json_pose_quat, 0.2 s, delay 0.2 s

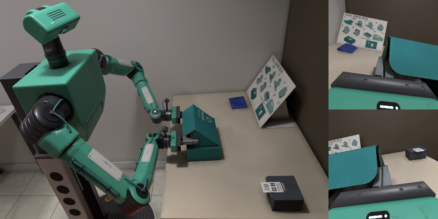R 557 68 128, 100 4 -4, 4 -100 -1, 2. L 547 291 130, 100 5 -3, 5 -100 0, 2. Base. Camera 583 -860 940, -14 82 -55, 99 9 -12
{"right": {"position": [0.557, 0.068, 0.128], "rotation": [0.015, -0.722, -0.011, -0.692], "gripper": 0.002}, "left": {"position": [0.547, 0.291, 0.130], "rotation": [0.015, -0.718, -0.017, -0.696], "gripper": 0.002}, "base": [0.000, 0.000, 0.000]}

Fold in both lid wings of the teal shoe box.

{"right": {"position": [0.556, 0.070, 0.126], "rotation": [0.017, -0.715, -0.018, -0.698], "gripper": 0.000}, "left": {"position": [0.545, 0.290, 0.124], "rotation": [0.014, -0.715, -0.014, -0.699], "gripper": 0.000}}
